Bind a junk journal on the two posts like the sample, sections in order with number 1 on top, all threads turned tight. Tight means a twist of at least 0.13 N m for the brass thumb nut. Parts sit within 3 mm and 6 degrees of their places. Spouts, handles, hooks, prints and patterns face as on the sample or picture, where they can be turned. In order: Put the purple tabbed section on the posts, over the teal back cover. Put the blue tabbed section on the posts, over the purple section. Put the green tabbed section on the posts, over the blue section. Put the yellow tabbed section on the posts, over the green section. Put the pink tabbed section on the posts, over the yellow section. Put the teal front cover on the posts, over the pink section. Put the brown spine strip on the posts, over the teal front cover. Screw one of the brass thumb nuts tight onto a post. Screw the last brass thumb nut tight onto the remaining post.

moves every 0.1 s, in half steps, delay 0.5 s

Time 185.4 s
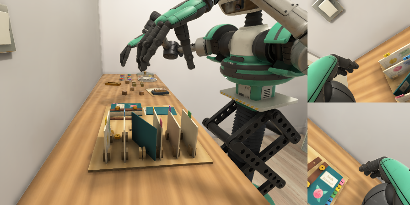C519 R480526463499600499403499474096t515488623i521606624m504606625r487607622l472604602e526514545 L509513354499600500596501526096t515512623i521394624m504394625r487393622l472396602e596514332

hold
R501500498
R504502495497500498500
R508504489495500494500
R513508482490502490500e498498499
R518512476485502486500e500496500
R524514468482504481500e498498496
R530514460479506474500e496500495
R537514455476506469500e496500495
R542514451472508464500e498502496
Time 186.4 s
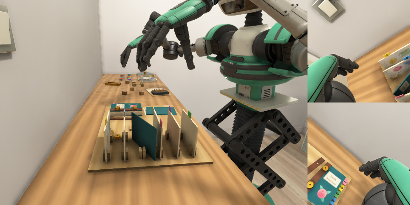C519 R481527461503600497403502474096t515488623i521606624m504606625r487607622l472604602e526515545 L509513354499600500596501526096t515512623i521394624m504394625r487393622l472396602e596514332

R550512448471512458500e498502493
R555508444471516453500e496500492
R559502442470520444500e496500492
R560494440470522437500e494502491
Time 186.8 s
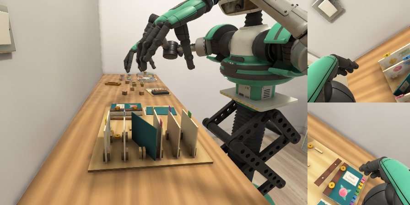C519 R488530453518597482404514477096t515488623i521606624m504606625r487607622l472604602e526514544 L509513354499600500596501526096t515512623i521394624m504394625r487393622l472396602e596514332

R560486440472526431500e494500491
R559478442475530423500e494500491
R555466444479532416500e496500489
R548456446482532411500e496500489 L502498501
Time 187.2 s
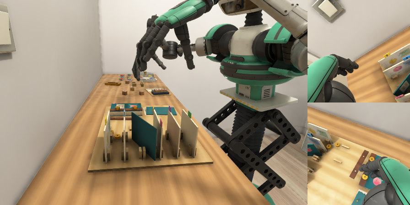C519 R500532441545580460411540480096t515488623i521606624m504606625r487607622l472604602e525514542 L509513354499600500596501526096t515512623i521394624m504394625r487393622l472396602e596513332

R539446449485534408500e496498492
R526438452485534403500e496498495
R510428457487534402500e498496496
R493420462487532402500e498494499
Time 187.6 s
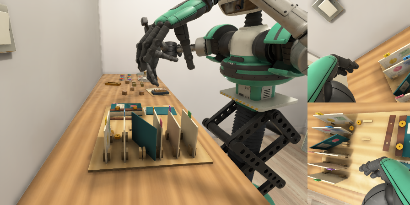C519 R514527427567538436440579484096t515488623i521606624m504606625r487607622l472604602e524515540 L509513354499600500596501526096t515512623i521394624m504394625r487393622l472396602e596514332

R480416470485532403500e499492502
R463418477485534403500e501492506
R445422486484534405500e503490510
R432432494486536406500e504488511
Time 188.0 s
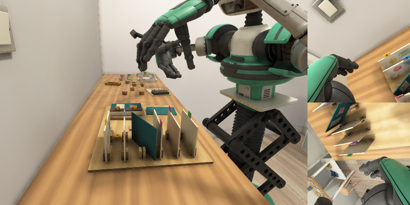C519 R521515416559490420493598483096t515488623i521606624m504606625r487607622l472604602e523514538 L509513354500600500596501526096t515512623i521394624m504394625r487393622l472396602e596514332

R422446501490538407500e505488514
R414464507493538407500e505488514
R410488512497540402500e504490511
R413512515502542396500e503486510
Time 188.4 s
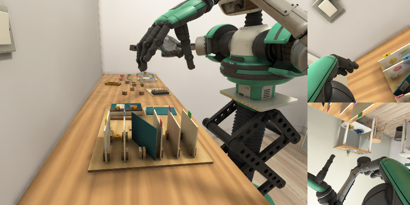C519 R515496409515453413554578467096t515488623i521606624m504606625r487607622l472604602e522512538 L509513354500600500596501526096t515512623i521394624m504394625r487393622l472396602e596514332

R425536519505540391500e502488507
R443552519507538392500e500488500
R463552519506540399500
R481554521507540405500e494488491
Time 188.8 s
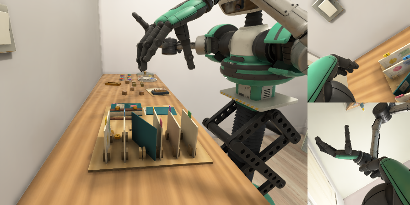C519 R494484409451461422579517441096t515488623i521606624m504606625r487607622l472604602e523509541 L509513354500600500596501526096t515512623i521394624m504394625r487393622l472396602e596514332

R495552524505540411500e492486487
R502546524502544418500e492486487
R511538526500546427500e492486484
R517532528500548434500e492486484
